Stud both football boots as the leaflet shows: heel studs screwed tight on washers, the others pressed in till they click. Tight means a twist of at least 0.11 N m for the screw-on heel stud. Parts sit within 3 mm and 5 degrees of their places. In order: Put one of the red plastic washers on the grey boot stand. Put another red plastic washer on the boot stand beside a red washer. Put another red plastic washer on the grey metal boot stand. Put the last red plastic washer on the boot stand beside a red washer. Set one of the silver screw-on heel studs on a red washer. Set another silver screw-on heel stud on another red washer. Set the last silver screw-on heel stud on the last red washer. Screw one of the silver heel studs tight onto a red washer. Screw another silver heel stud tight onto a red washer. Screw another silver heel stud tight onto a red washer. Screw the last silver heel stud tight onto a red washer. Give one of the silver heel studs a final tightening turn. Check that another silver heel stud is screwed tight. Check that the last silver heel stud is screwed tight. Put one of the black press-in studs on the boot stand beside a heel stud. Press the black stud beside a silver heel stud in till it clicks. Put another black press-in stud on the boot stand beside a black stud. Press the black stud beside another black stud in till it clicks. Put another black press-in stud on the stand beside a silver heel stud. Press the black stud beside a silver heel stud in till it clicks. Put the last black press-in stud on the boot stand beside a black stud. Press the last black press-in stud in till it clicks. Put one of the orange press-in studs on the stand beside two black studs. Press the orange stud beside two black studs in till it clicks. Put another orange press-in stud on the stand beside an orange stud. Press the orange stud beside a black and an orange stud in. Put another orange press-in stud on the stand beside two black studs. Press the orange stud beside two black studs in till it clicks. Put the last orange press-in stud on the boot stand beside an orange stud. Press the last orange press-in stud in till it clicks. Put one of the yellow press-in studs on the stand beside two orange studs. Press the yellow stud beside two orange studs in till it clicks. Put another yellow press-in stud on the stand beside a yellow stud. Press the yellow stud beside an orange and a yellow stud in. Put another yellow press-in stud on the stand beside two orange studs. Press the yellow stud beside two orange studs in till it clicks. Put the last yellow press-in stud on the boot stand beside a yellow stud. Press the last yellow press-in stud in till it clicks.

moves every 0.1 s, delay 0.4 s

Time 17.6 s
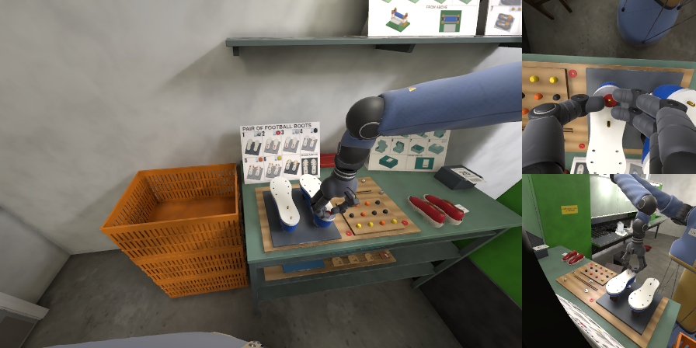C539 R560627348500600500401500488009t500482659i515514660m485514660e647497301

hold
R499499499t500503499i500498499m500498499
R499498499t500501500i500499500m500499500
Rt500499500i500501500m500501500
R499497500t500497500i500502500m500502500
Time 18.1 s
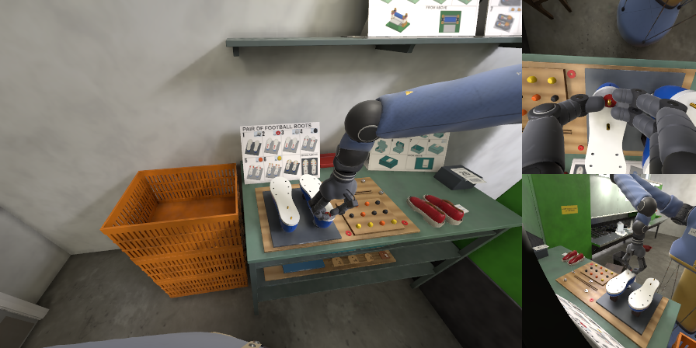C539 R560629349500600500401500488009t500482659i515514660m485514660e647498302

R499495500t500496500i500504500m500504500
R499493499t500496500i500506500m500506500
R499489499
R498486499
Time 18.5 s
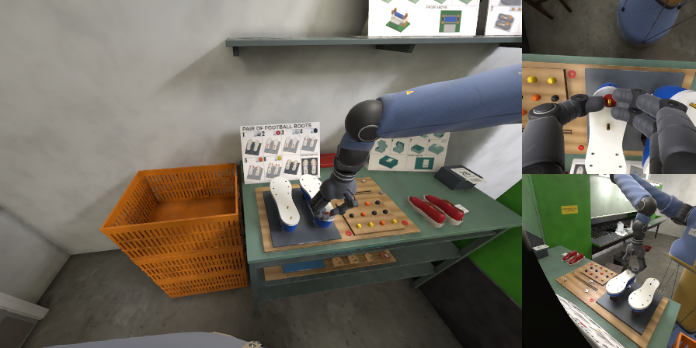C539 R560628348500600500401500488010t500482659i515514660m485514660e647498301

R498489499
hold
hold
hold
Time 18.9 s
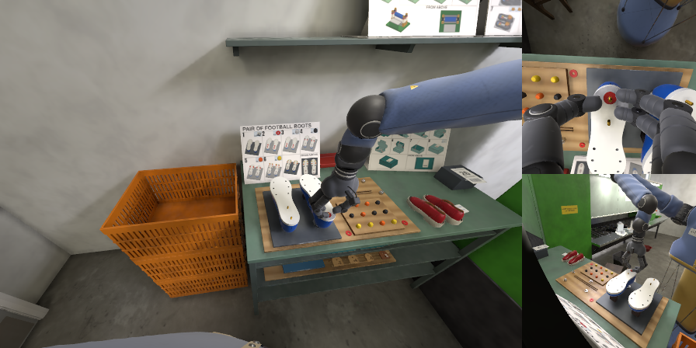C539 R560625348500600500401500488020t500478659i515520660m485520660e647496300

hold
R499495502500499500500
R500492507500497500500
R503492519500492500500e497496500
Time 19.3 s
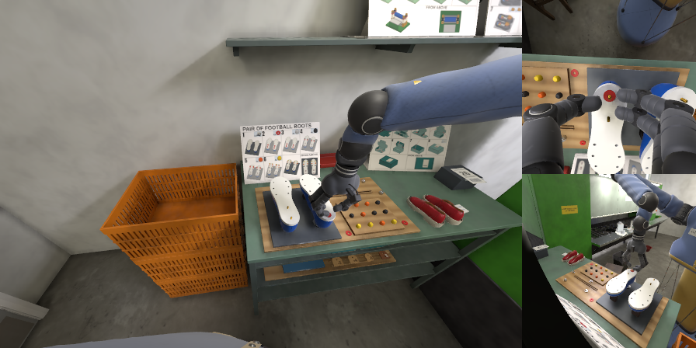C539 R560623348500600500401500488021t500477659i515521660m485520660e647495299

R506495531500486500500e493497505
R508497542500479500500e490499510
R509498548500474500500e487500513
R510498551501471500500e483499515
R510498551501469500500e481498516
